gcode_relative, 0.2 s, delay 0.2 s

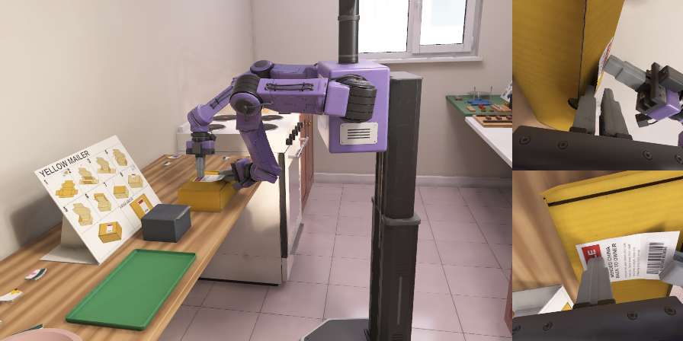R 562 -144 932, 4 20 -98, -98 20 0, 0. L 474 -115 934, 79 -57 -23, 25 -5 97, 12. Base. Camera 291 1451 1439, 4 -95 -30, -100 -3 -5

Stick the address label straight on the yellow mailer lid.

T2 G91 G1 X-15.2 Y15.1 Z5.9 A0.0 B0.0 C0.0 S13.8
